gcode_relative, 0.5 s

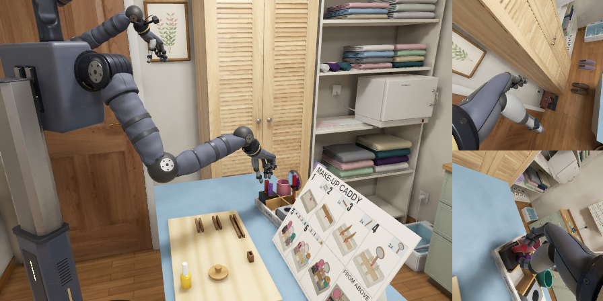R 452 -573 136, 0 -19 -98, 99 -15 2, 32, tips 15 23 124, 24 70 125, 6 70 125, -10 40 66, -22 39 59. L 592 41 576, 0 0 -100, -100 0 0, 96, tips 15 12 123, 21 -106 124, 4 -106 125, -13 -107 122, -28 -104 102. Base. Camera -603 -1008 632, 82 47 -32, 49 -87 -3

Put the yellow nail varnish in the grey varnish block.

T1 G91 G1 X-124.0 Y11.8 Z16.2 A3.4 B0.1 C-0.1 S32.1
